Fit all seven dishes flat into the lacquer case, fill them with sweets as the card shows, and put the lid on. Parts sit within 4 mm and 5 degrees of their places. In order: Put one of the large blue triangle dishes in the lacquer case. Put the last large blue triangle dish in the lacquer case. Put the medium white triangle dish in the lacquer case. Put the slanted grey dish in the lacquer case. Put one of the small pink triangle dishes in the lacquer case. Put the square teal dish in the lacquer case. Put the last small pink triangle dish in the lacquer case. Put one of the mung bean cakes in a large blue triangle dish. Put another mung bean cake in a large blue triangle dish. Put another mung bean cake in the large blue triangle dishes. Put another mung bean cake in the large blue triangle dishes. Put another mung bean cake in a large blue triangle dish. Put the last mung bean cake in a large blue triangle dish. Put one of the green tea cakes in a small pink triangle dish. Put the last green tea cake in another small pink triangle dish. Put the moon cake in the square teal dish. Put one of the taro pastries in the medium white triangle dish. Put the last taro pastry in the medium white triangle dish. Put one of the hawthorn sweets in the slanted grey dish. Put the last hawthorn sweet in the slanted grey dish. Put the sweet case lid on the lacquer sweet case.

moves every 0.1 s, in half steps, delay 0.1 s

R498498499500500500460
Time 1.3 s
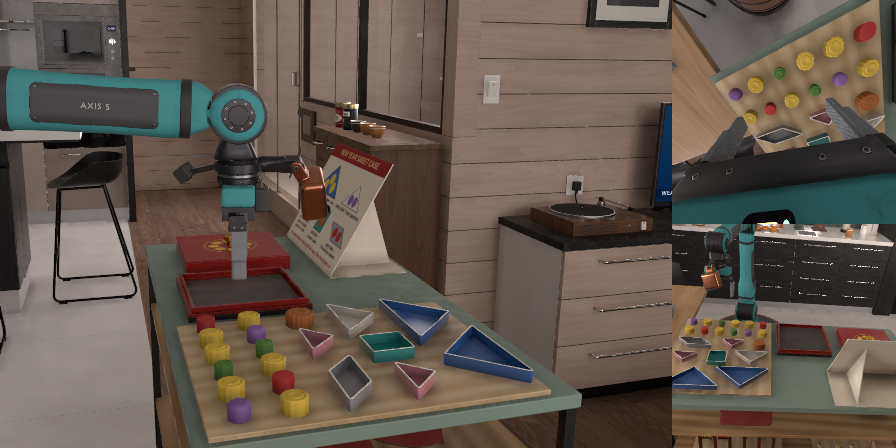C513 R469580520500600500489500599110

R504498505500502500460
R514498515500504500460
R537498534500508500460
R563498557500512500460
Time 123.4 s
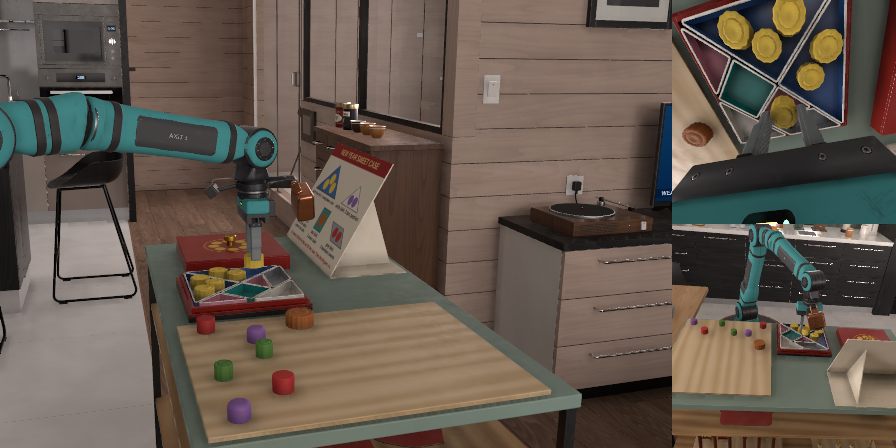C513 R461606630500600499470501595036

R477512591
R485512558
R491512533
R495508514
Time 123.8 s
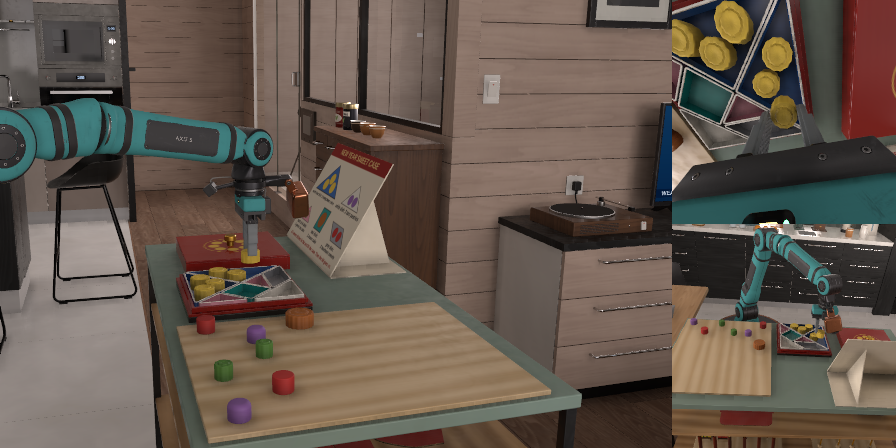C513 R458609643500600500470500595036

hold
hold
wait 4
R501496496
hold
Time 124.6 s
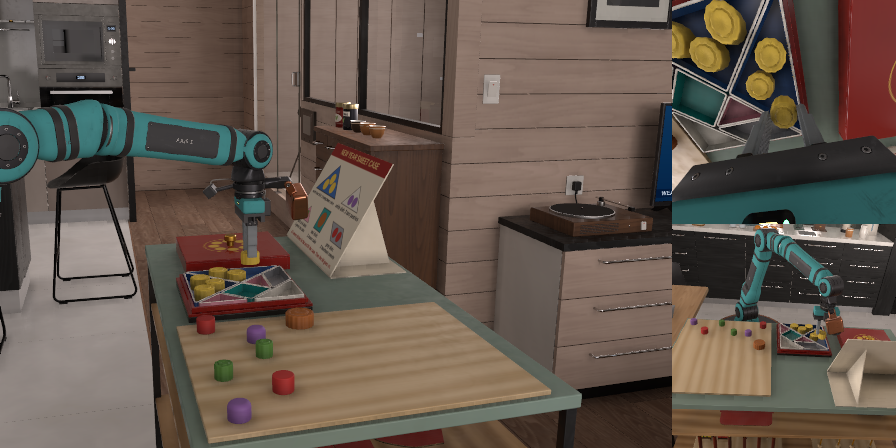C513 R458610643500600500470500595036

hold
hold
hold
R497508498
R497522498
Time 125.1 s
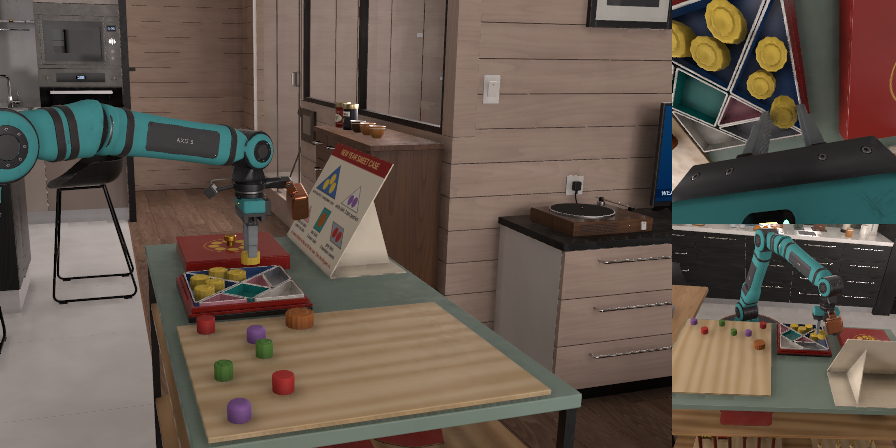C513 R458610643500600500470500595036

R497534498
R498540499
R500536497
R498528496500500500512
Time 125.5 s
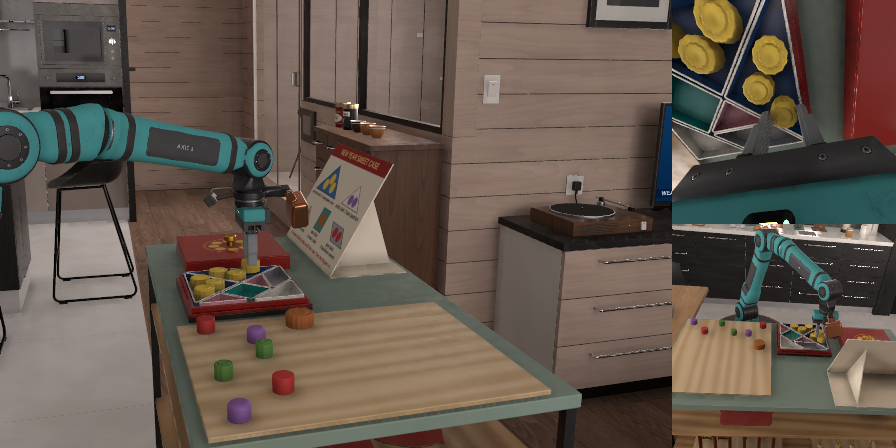C513 R458616643500600500470500595036

R498516496
hold
R498500499
hold
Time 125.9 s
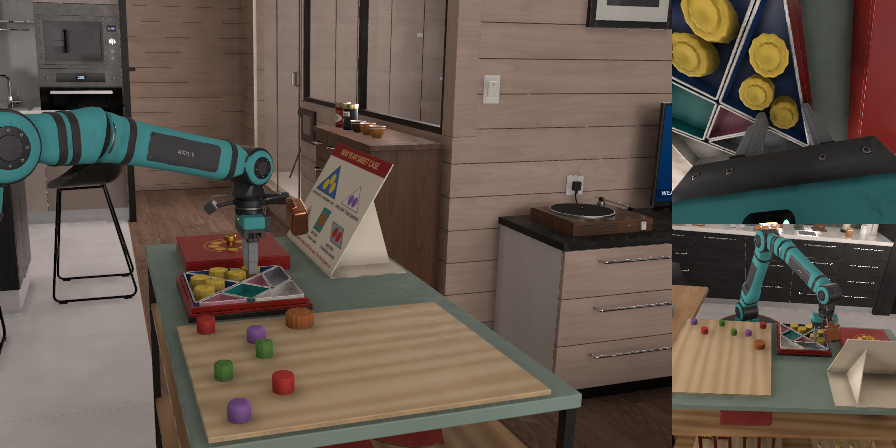C513 R458619643500600500470500595048

hold
R498482499
R499468494
R502448472
R509438443500500500497
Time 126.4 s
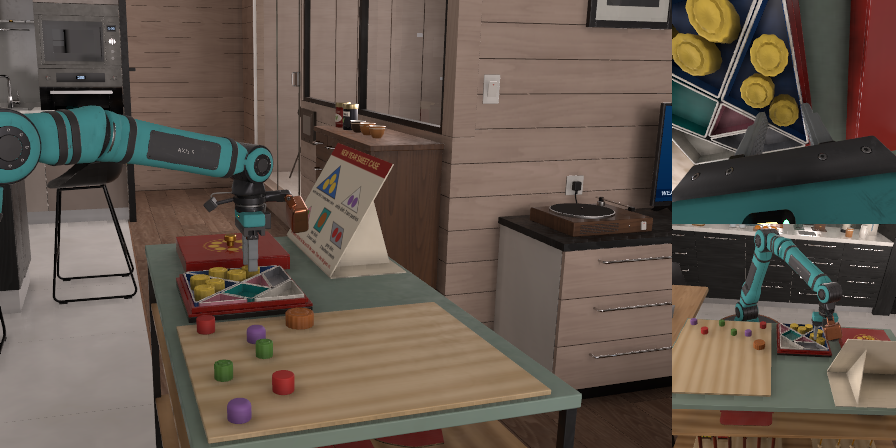C513 R458615642500600500470500595048

R516444401
R522460369500500500497
R526478346
R525490336500500500497
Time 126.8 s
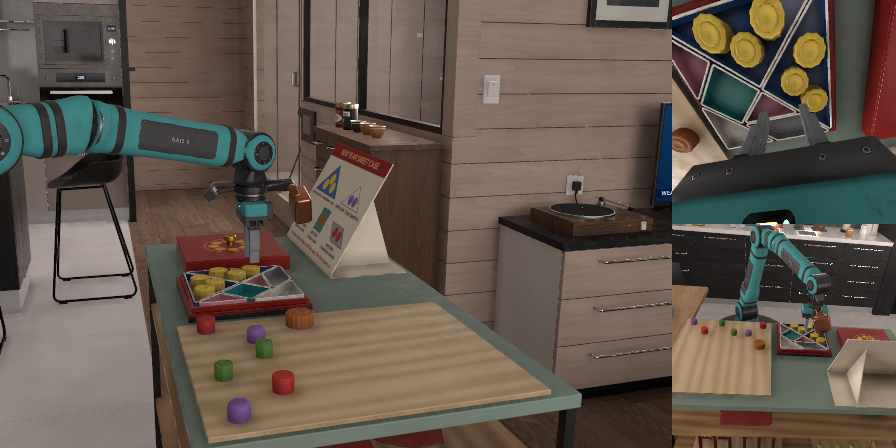C513 R461608624500600500470500595041

R527496335
R527496335
R527496335
R528496333
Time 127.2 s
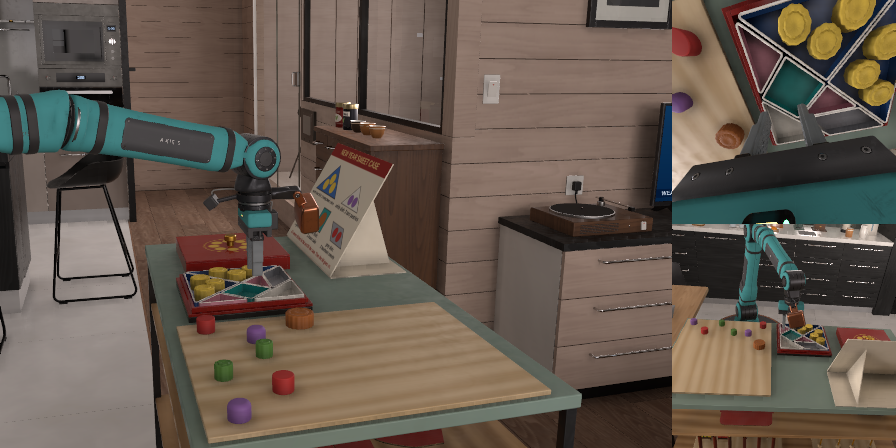C513 R466608598500600501470499595038

R528498333
R528498333
R528498333
R527498335
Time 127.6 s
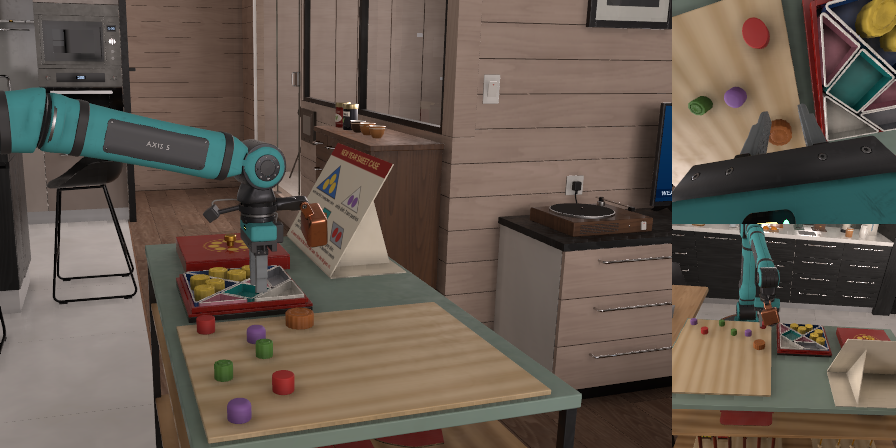C513 R470608572500600501470499595038

R526502339
R523508350
R519516376
R516520406
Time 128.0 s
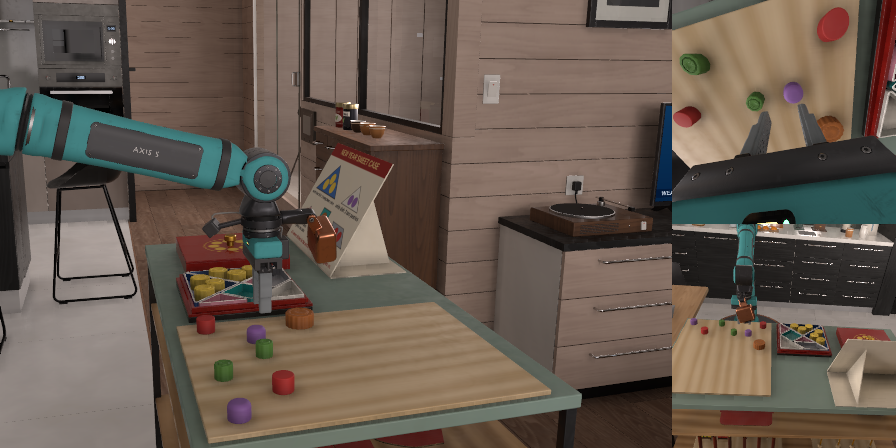C513 R474609548500600501470499595038

R510522441
R506518467
hold
hold
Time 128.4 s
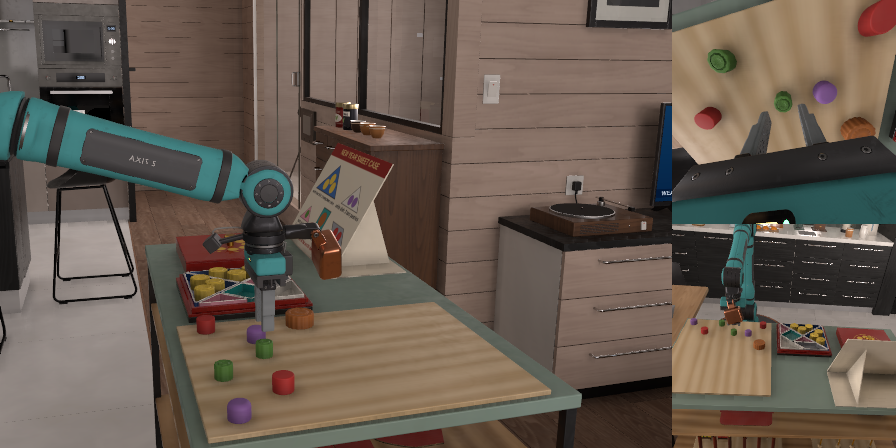C513 R476612540500600500470500595038

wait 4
R497500500
hold
hold
hold
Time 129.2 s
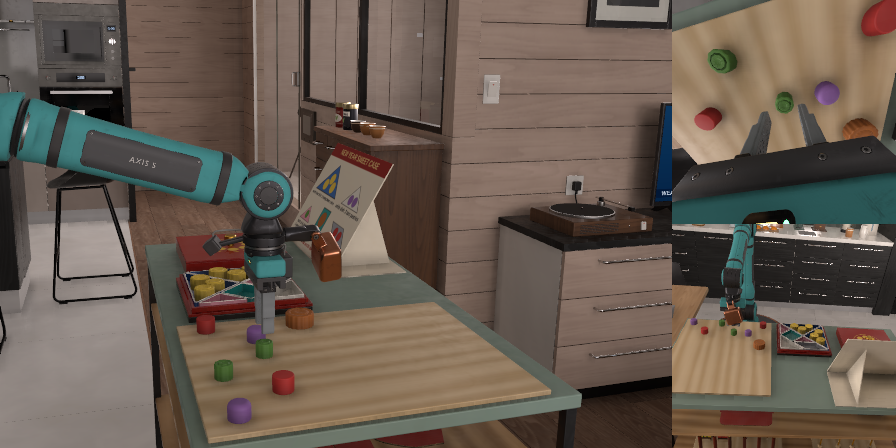C513 R476613540500600500470500595038

hold
R497506500
R497516500
R497528500
R497532500
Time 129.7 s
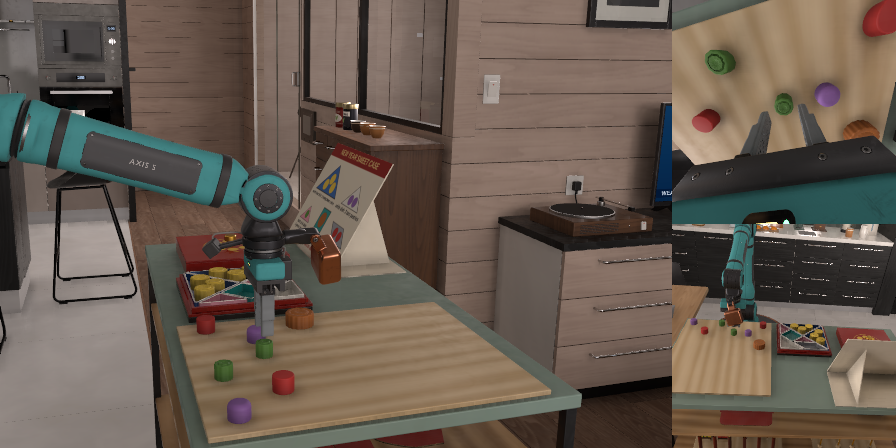C513 R476615540500600500470500595038

R498528499
R498522499500500500497
R498516499
R498512499500500500497
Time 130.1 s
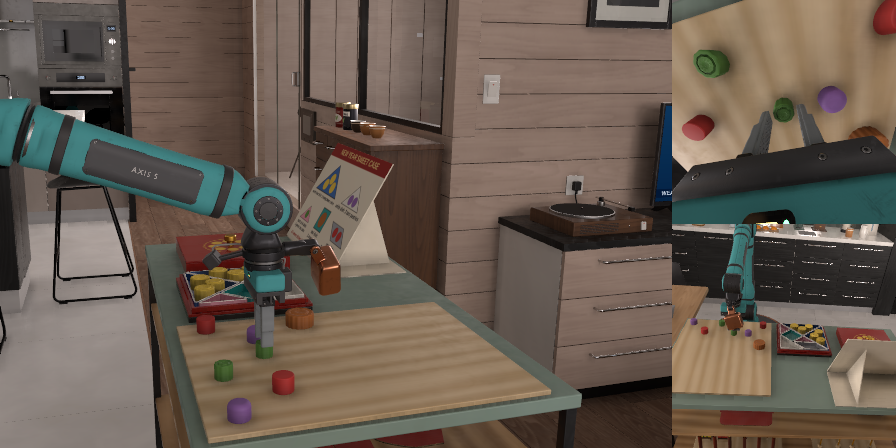C513 R476620540500600500470500595035

hold
R498502499500500500497
hold
R498498499500500500497
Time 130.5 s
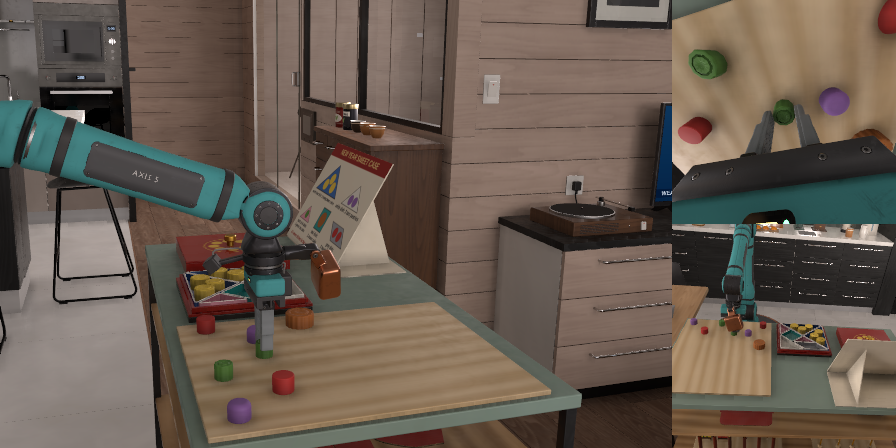C513 R475621540500600500470500595029

hold
hold
R498498499501500498497
hold
hold
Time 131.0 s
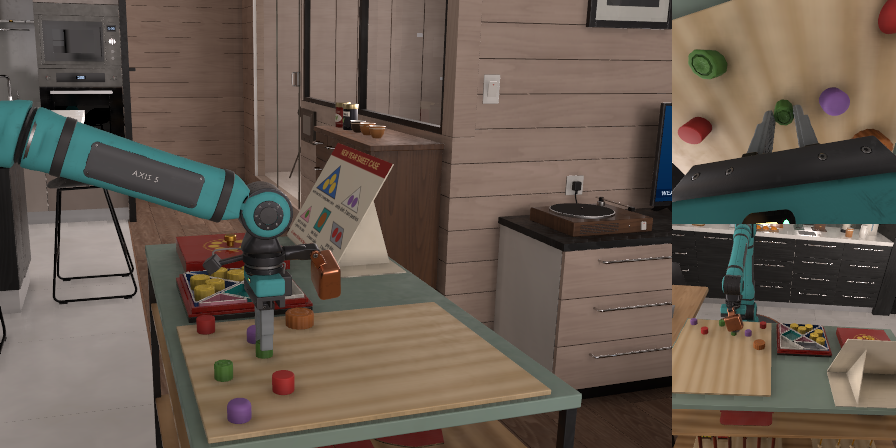C513 R476621540500600500470500595026

R497498500500500500500
R497498500500500500497
hold
hold
R498482499
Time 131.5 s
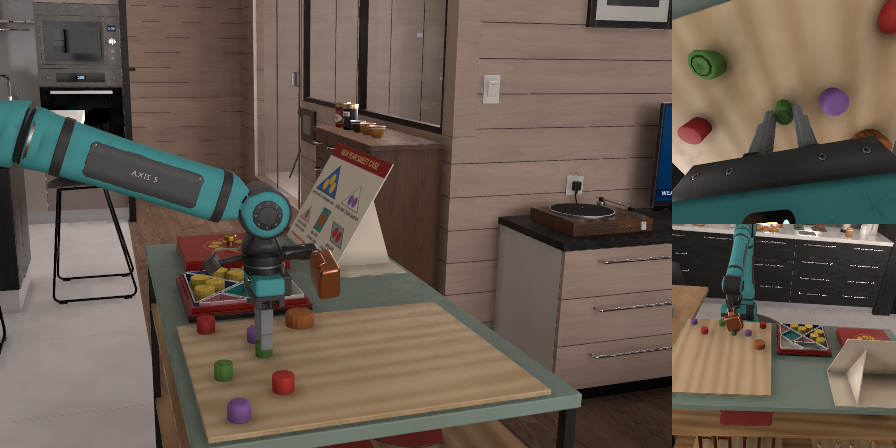C513 R475621540500600500470500595025

R498462503
R497434522
R491418550
R484426594
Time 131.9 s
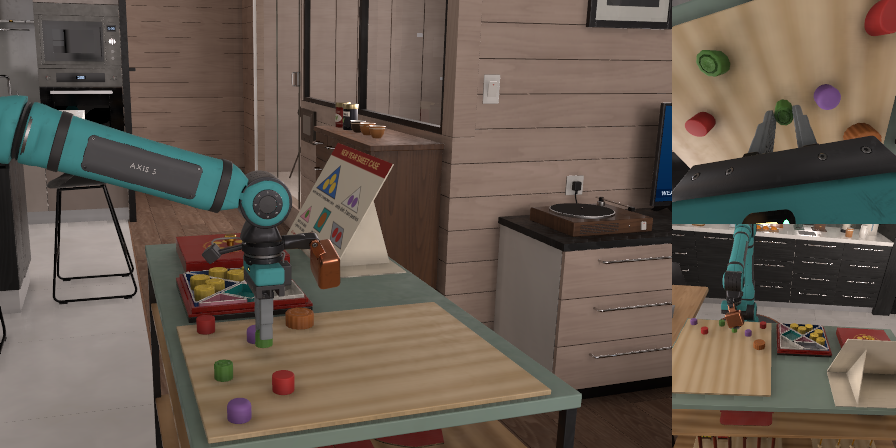C513 R475613543500600500470500595025

R477444633
R474468661
R472486671
R471494676
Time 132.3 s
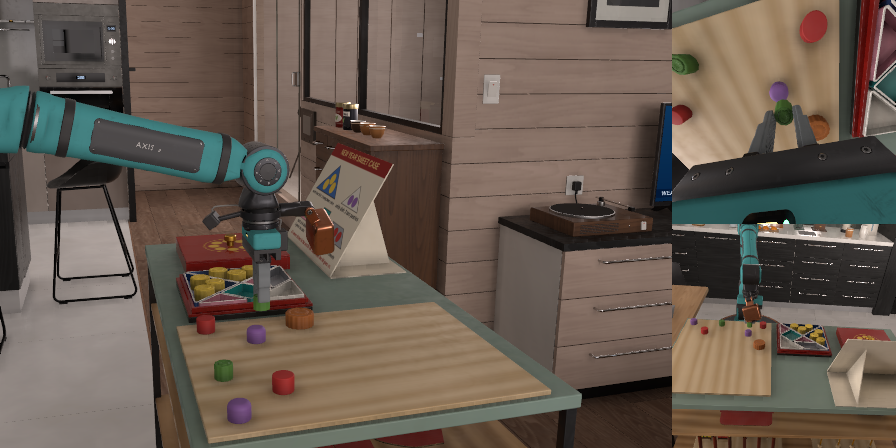C513 R472606566500600500470500595025

R471498676
R470498677
R471500676
R472502671
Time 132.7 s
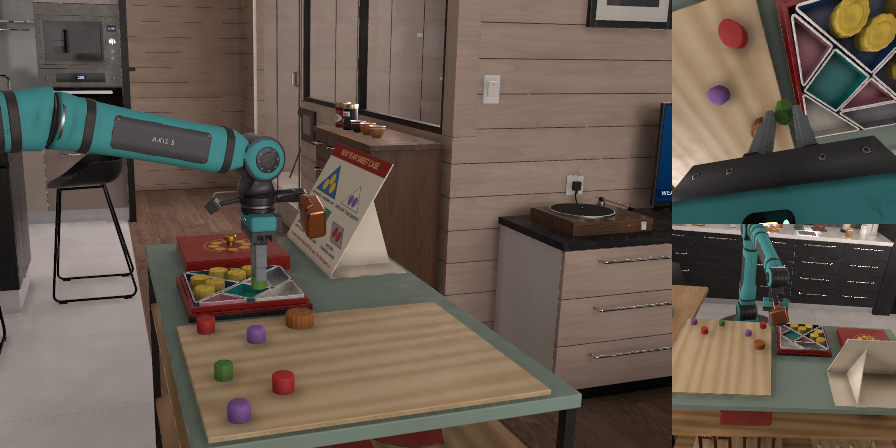C513 R467606594500600500470501595025

R473504662
R476508637
R481510609
R486514571
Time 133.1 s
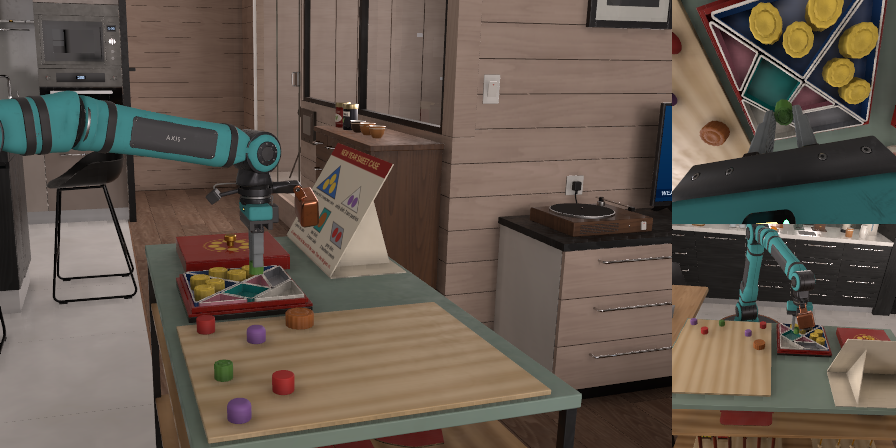C513 R464607618500600499470501595025

R494514540
R497510518
hold
hold
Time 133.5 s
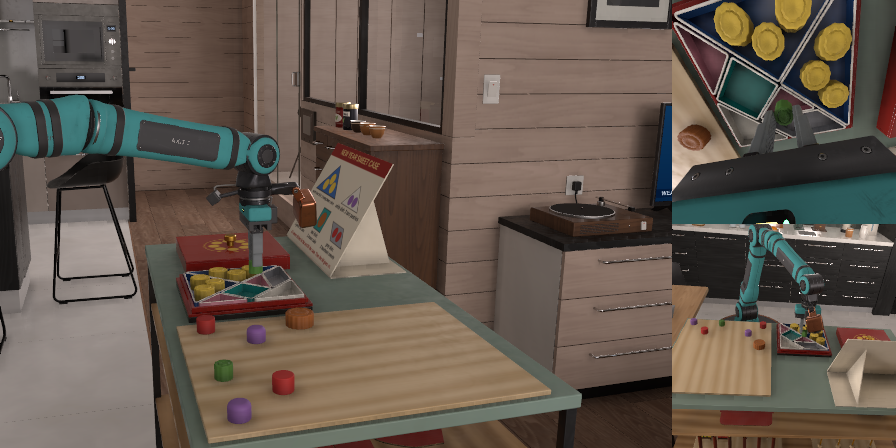C513 R463609624500600500470500595025

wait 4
R498496496
hold
hold
R500508497
R500520497
R500534497
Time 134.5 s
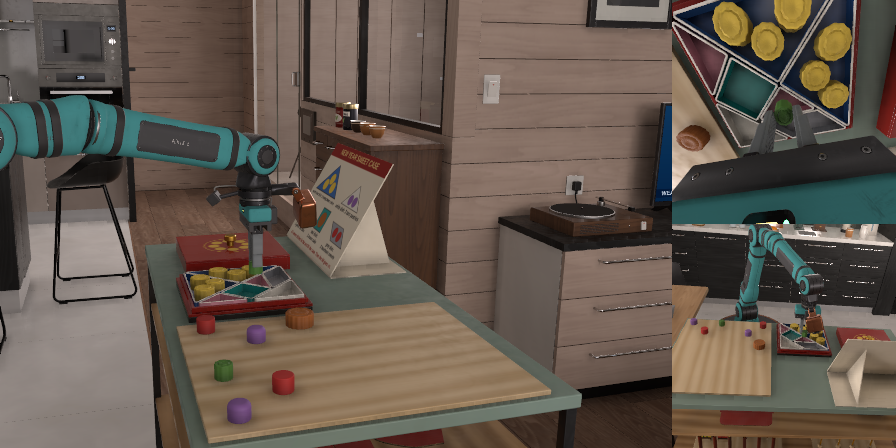C513 R463610623500600500470500595025

R498540499
R498538499
R498530499500500500512
hold
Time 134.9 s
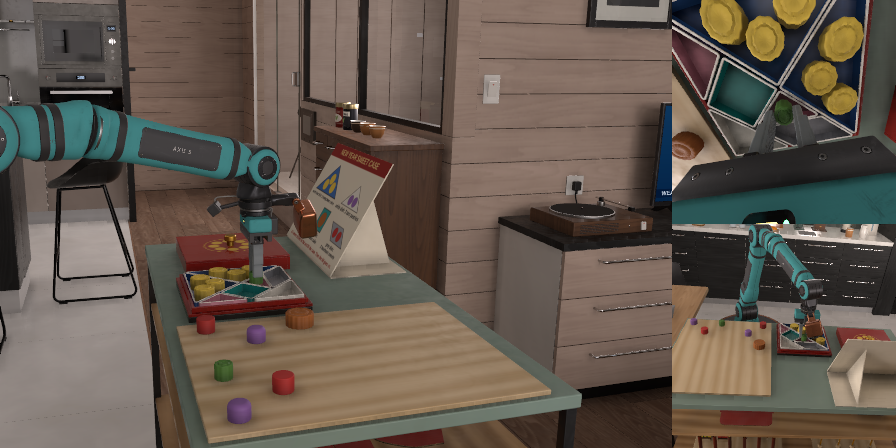C513 R463617623500600500470500595027

hold
hold
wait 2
R498484499
R497468493
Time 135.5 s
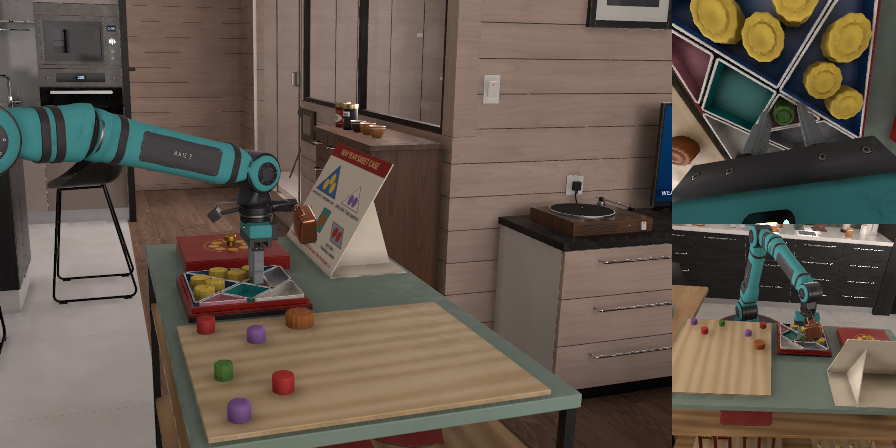C513 R463618623500600500470500595037

R498448472
R497438439
R498446396
R497460363
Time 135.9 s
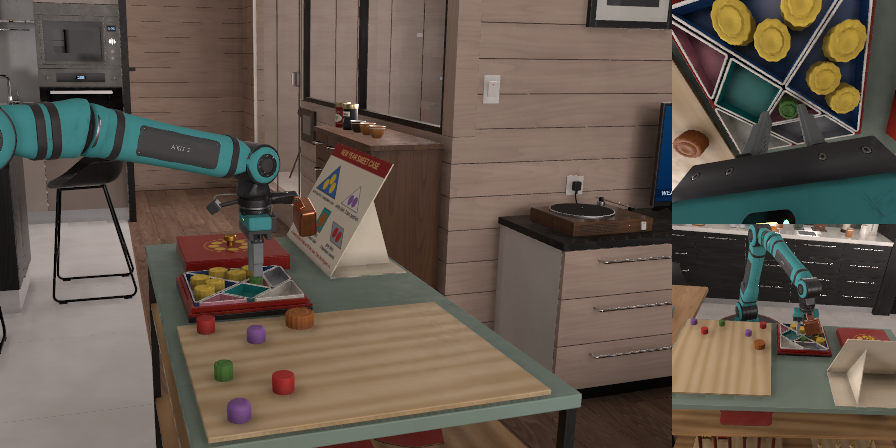C513 R463611618500600500470500595037

R498480341
R498490334
R497496331
R497496331
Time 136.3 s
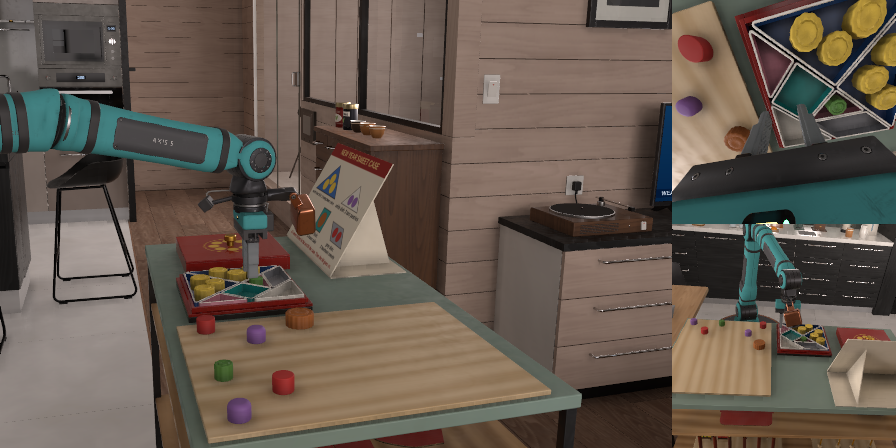C513 R463608594500600501470499595037

R496498330
R496498330
R497498328
R497498328
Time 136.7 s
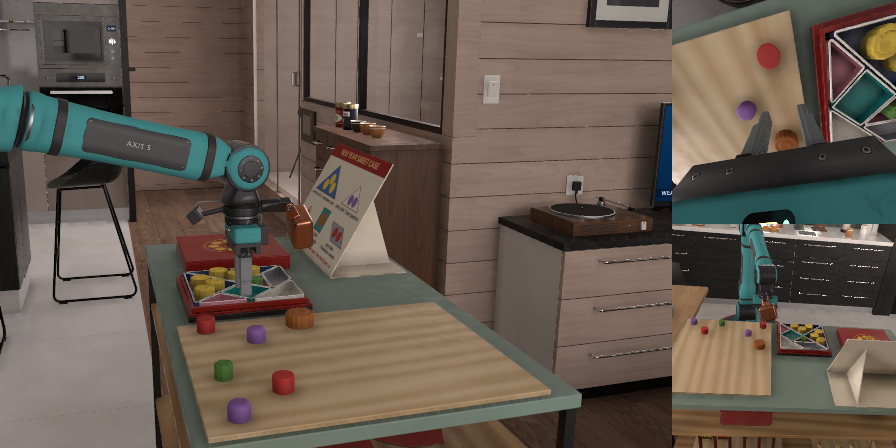C513 R462608567500600501470499595037

R497498328
R497498331
R497502336
R497508346
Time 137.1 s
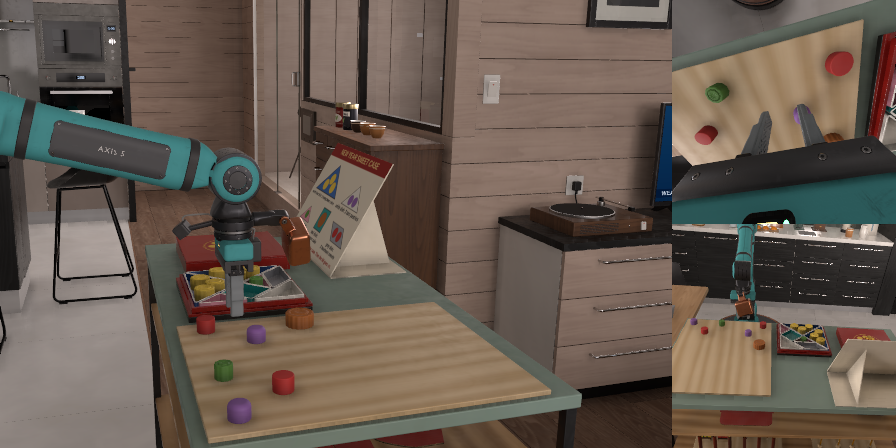C513 R462608540500600501470499595037

R498516371
R498520403
R500522438
R499518467
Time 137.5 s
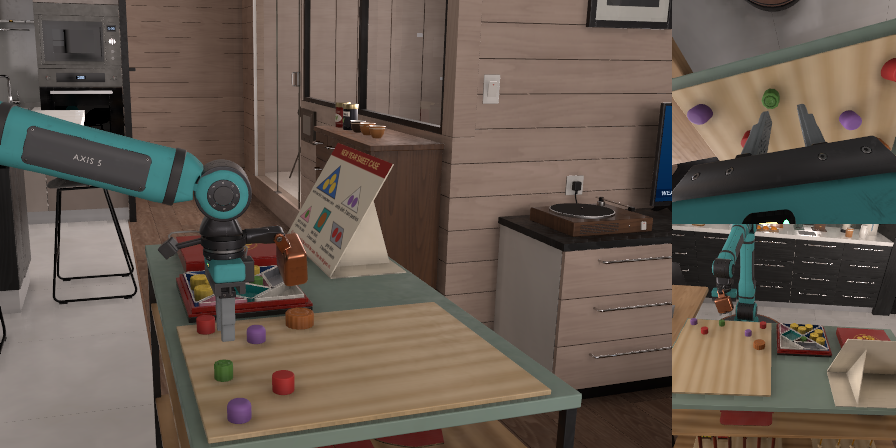C513 R462611520500600501470499595037

R498512486
R499506494
hold
hold
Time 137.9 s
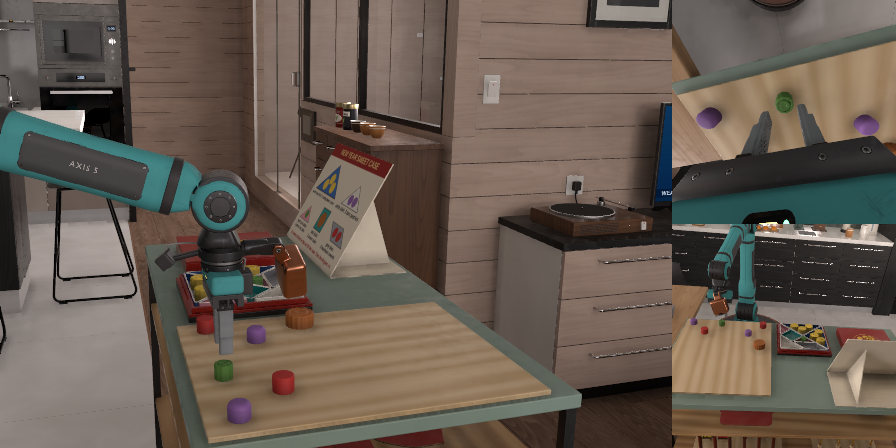C513 R462613517500600500470500595037

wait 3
R497498500
hold
hold
R498508503
R498518503
R498528503
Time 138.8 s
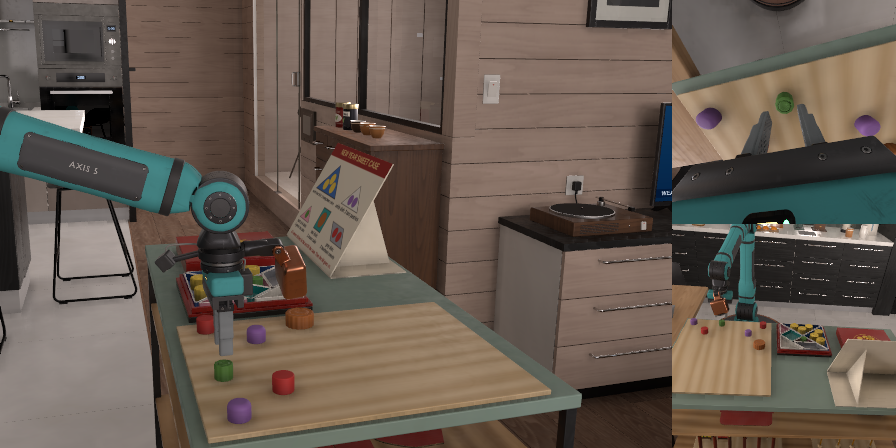C513 R462614518500600500470500595037

R497532500
R497528500
R497522500500500500497
R498516499
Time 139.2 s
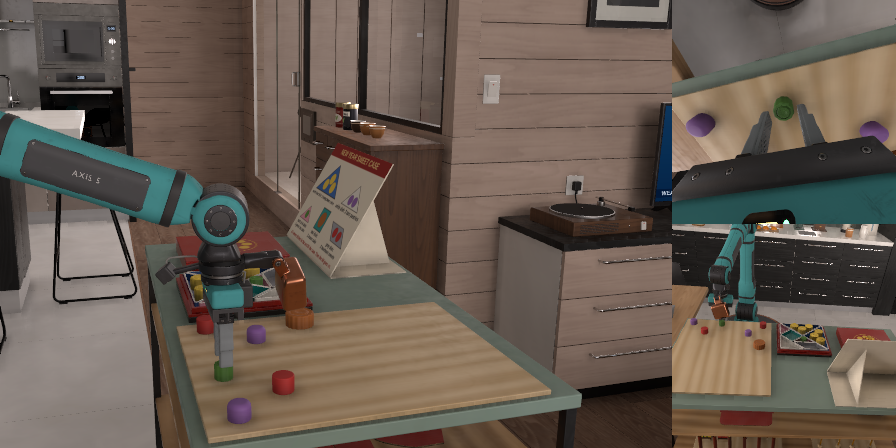C513 R462619518500600500470500595034

R498512499500500500497
hold
R498502499500500500497
hold
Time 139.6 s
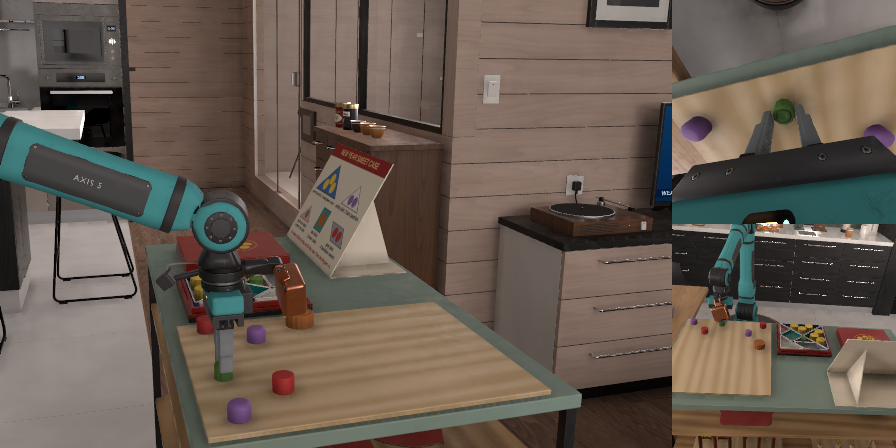C513 R462621518500600500470500595029

R497498500500500500497
hold
hold
R500498500500500500497
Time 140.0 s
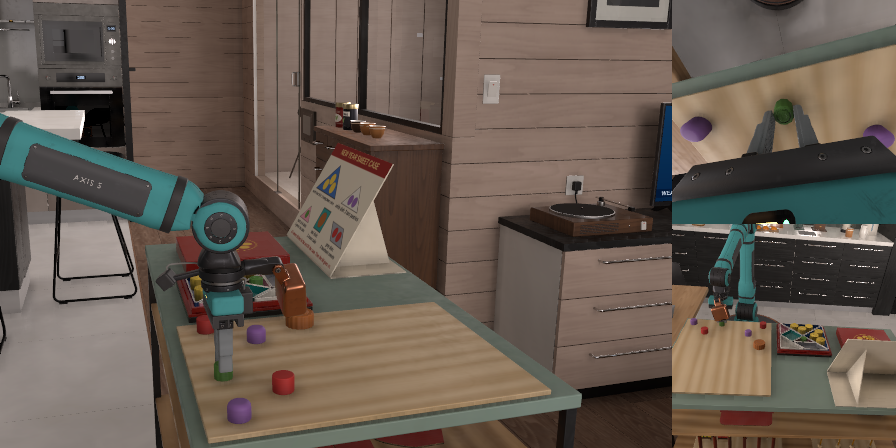C513 R462621518500600500470500595027

hold
hold
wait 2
R497484500500500500497
R498466503
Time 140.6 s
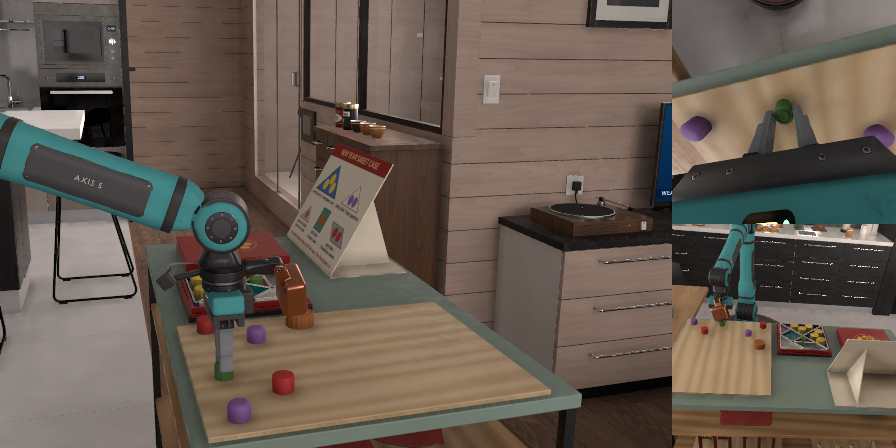C513 R462620518500600500470500595025

R494438518
R491420543
R483424586
R478442624
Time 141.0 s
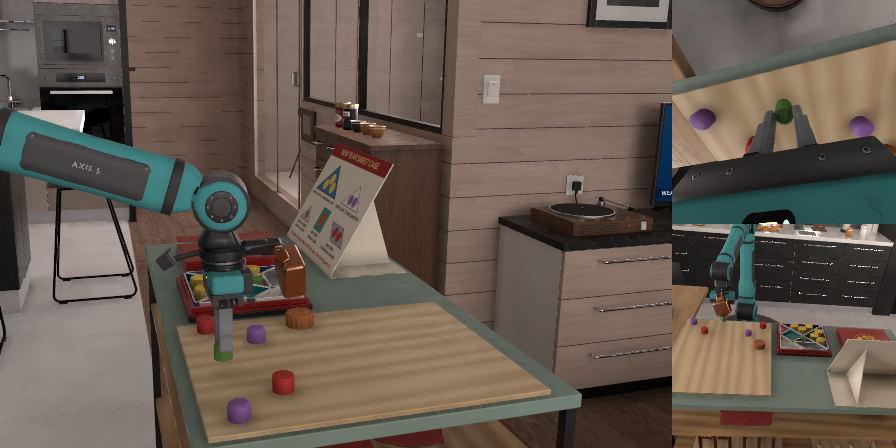C513 R461610524500600500470500595024

R473466652
R471482666
R468492669
R470496670
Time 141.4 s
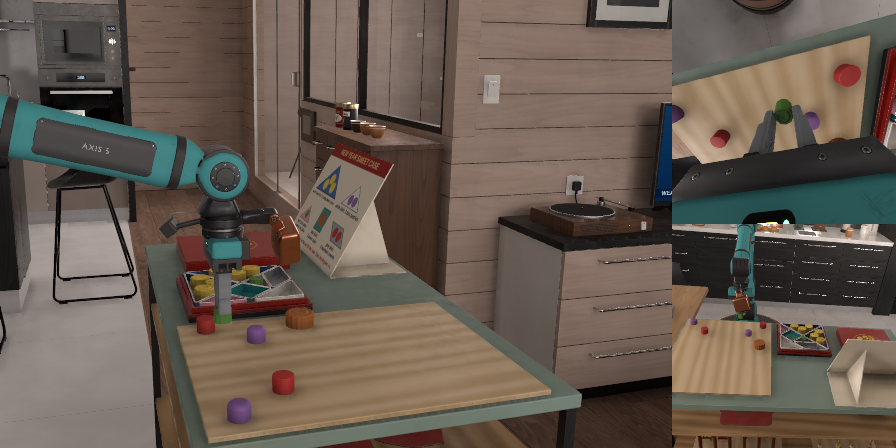C513 R457606549500600499470501595024

R470500670
R470500670
R471502666
R472506657
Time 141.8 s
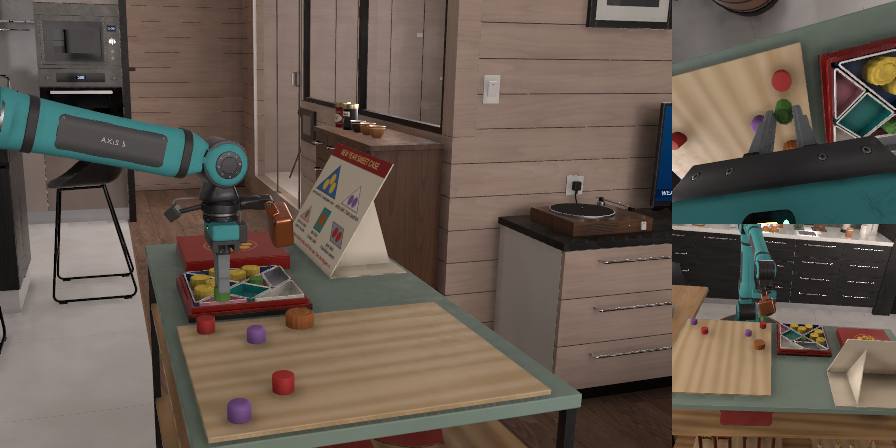C513 R452606576500600499470501595024

R476510630
R480514601
R486514564
R492514536
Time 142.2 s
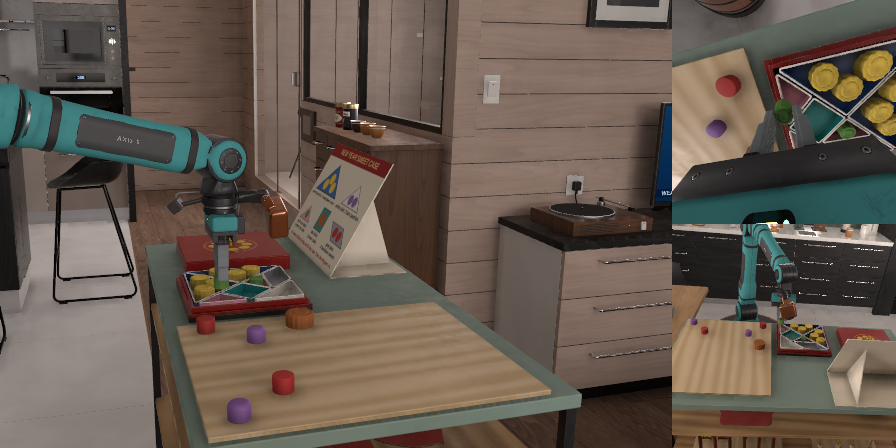C513 R449608594500600499470501595024

hold
hold
R500500500
hold
hold
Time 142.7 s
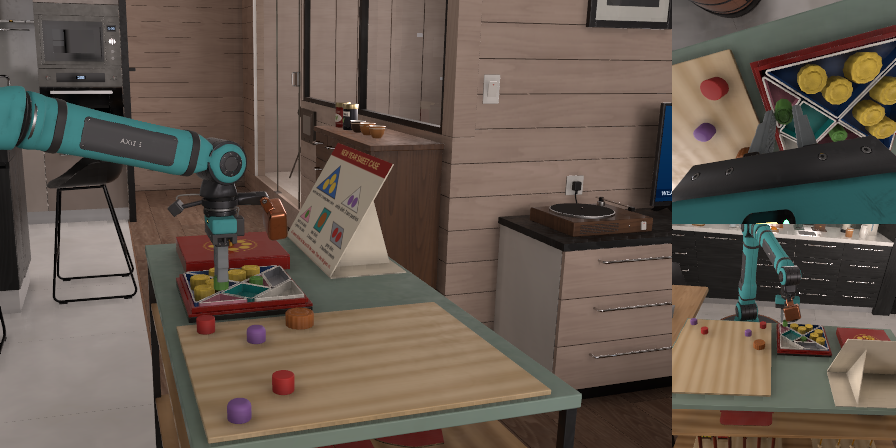C513 R449609596500600500470500595024

hold
hold
R498496496
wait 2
R498510496
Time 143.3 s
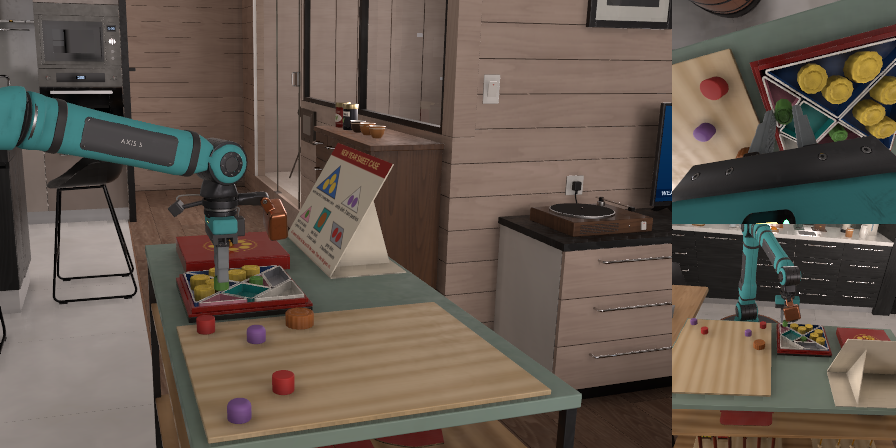C513 R449609596500600500470500595024

R500522497
R500536497
R498540499
R498536499
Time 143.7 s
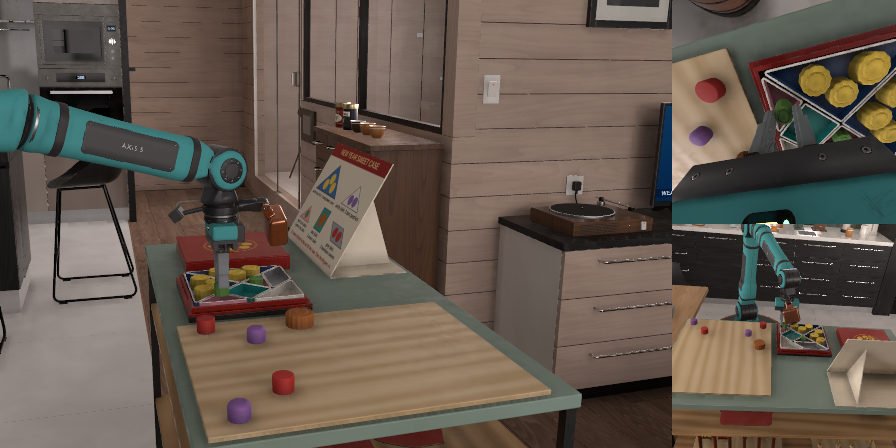C513 R449614596499600500470500595024

R497528498501500498512
R498518499
hold
R498500499
